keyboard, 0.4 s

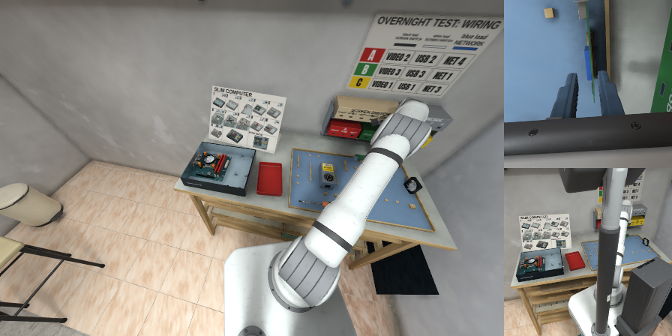R 620 580 606, -1 100 -1, 20 1 98, 22. Base. Camera 1536, 0 76 64, 100 0 0

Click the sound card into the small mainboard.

> d7 f1
